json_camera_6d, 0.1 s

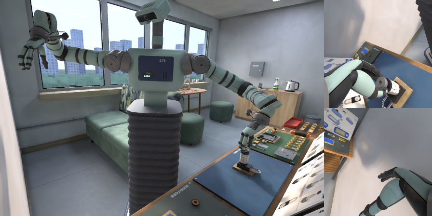R -471 -156 626, -3 97 25, -3 25 -97, 81, tips 13 -10 103, 18 89 104, 3 90 105. L 349 166 689, -2 97 25, 84 -11 53, 20, tips 12 -22 105, 19 -56 105, 5 -54 105. Base. Camera 421, 4 -97 -25
{"right": {"position": [-0.471, -0.156, 0.626], "rotation": [0.999, 0.039, -0.020, -0.029, 0.247, -0.969], "gripper": 0.081, "thumb": [0.013, -0.010, 0.103], "index": [0.018, 0.089, 0.104], "middle": [0.003, 0.090, 0.105]}, "left": {"position": [0.349, 0.166, 0.689], "rotation": [-0.542, -0.222, 0.810, 0.840, -0.115, 0.531], "gripper": 0.020, "thumb": [0.012, -0.022, 0.105], "index": [0.019, -0.056, 0.105], "middle": [0.005, -0.054, 0.105]}, "base": [0.000, 0.000, 0.000]}

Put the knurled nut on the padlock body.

{"right": {"position": [-0.471, -0.156, 0.626], "rotation": [0.999, 0.038, -0.020, -0.029, 0.248, -0.968], "gripper": 0.081, "thumb": [0.013, -0.010, 0.103], "index": [0.018, 0.089, 0.104], "middle": [0.003, 0.090, 0.105]}, "left": {"position": [0.349, 0.167, 0.689], "rotation": [-0.092, -0.256, 0.962, 0.995, 0.010, 0.098], "gripper": 0.005, "thumb": [0.012, -0.036, 0.101], "index": [0.019, -0.049, 0.103], "middle": [0.005, -0.048, 0.103]}, "base": [0.000, 0.000, 0.000]}
